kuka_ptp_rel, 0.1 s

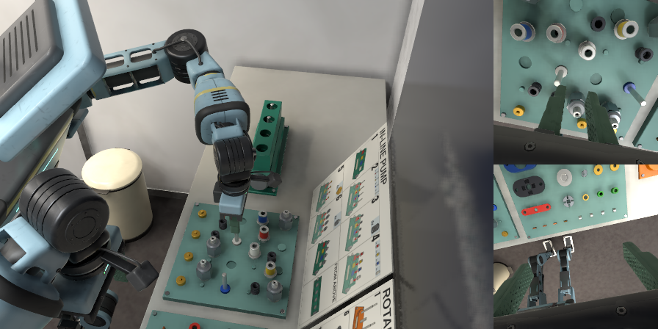R joints 151 52 -87 103 -61 114 -123, 423 -280 378, 0 0 -100, 0 -100 0, 110. L joints 128 28 -105 95 98 -79 66, 523 121 108, 1 1 -100, 0 -100 -1, 25. Torso joints 403. Base. Camera 675 -589 982, -13 71 -69, 99 17 -1

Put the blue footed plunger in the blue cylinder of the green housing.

L: PTP_REL {A1 -0.81, A2 -2.96, A3 0.53, A4 -1.44, A5 -0.29, A6 0.01, A7 1.66}
